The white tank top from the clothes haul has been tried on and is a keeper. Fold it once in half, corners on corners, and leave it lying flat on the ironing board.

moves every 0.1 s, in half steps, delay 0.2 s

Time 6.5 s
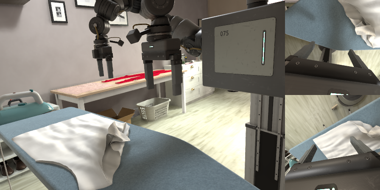C513 R456528478500600500549500413110e497440524 L510529382500600500451500587110e564427358

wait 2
R500498504
R497496510499500502500
R493492517498502504500
R492488525497502505500
R490484533499502506500
R489482539499502506500e523494525
R488482545498502508500e527494530
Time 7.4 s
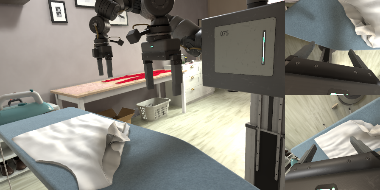C513 R455526482498600499548500412110e499440528 L509529382500600500451500587110e564427358

R487480552497502510500e532496539
R487480559497502510500e533502544
R489480564495502509500e536506548
R491484570495502509500e539510552
R493486573494502511500e541514555
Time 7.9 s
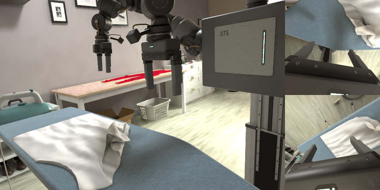C513 R452521494491600497547501412110e506440537 L510529382500600500451500587110e564427358

R494490576494502511500e542520558
R499494576494500511500e544526559
R501500575493500510500e542532558
R502508573493498510500
R504516570492496507500
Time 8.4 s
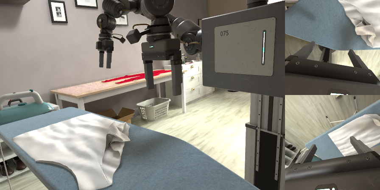C513 R450519511483598491546500411110e516446551 L510529382500600500451500587110e564427358

R505524564492494507500
R506532557492492507500
R505538547492490507500
R506544537492488507500e521568542
R503548524492484507500e512576538
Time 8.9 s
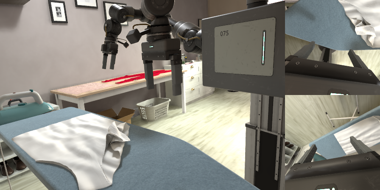C513 R451524527477596483550497414110e525458564 L510529382500600500451500587110e564427358

R501554512492480507500e503584533
R496554503493478505500e497574523
R494556490493476505500e489576517
R489554478495472506500e481576510
R484550465495468509500e472570501
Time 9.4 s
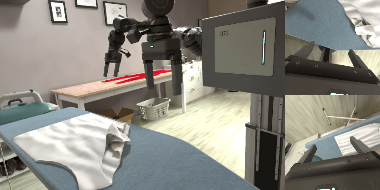C513 R451536531475593473563494422110e526476571 L510529382500600500451500587110e564427358

R482544457497466510500e467562494
R478538450499464511500e461558489
R475532444501464512500e455552483
R471524438504462513500e448542478
R472514436506460514500e449530471
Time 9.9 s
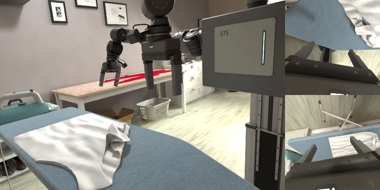C513 R447547522477590463582497442110e518492570 L510529382500600500451500587110e564427358

R471506435508458515500
R470498437510460516500
R470494437513458518500e447502463 Le499500502
R471492442515458519500e453492464
R472490445519454519500e450478458 Le499500502
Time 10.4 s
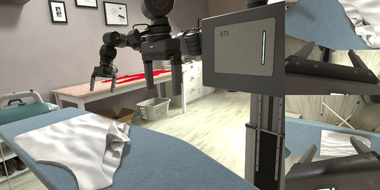C513 R440550507479590461596510472110e505497562 L510529382500600500451500587110e564427358

R474490446526452520500e447474450
R479494458528458515500e455464456
R484496467531458514500e458464455
R487496477534460513500e462458456
R490498488534462513500e469458459
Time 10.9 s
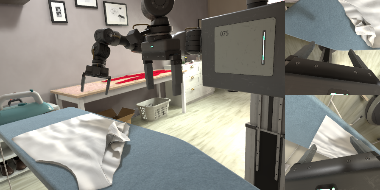C513 R434548496479593471596525510110e494490552 L509529382500600500451500587110e564427358

R488494496535466511500e475454462
R488490505533470510500e483454468
R487486511531472509500e486454470
R489484517529476509500e491458475
R488480519528478508500e494458477
